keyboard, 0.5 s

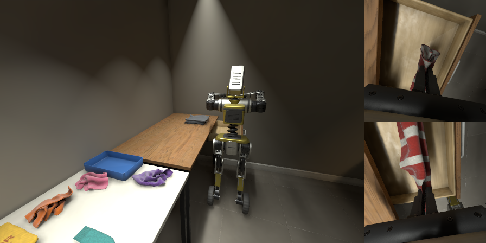R 542 471 1707, 0 100 0, 95 0 -30, 5. L 604 471 1895, 0 100 0, 95 0 -30, 4. Base. Camera 1430, -1 29 96, 100 3 0

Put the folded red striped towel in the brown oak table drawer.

R> a54 f47 w21 e1 x5 L> a51 f47 w20 e1 x1
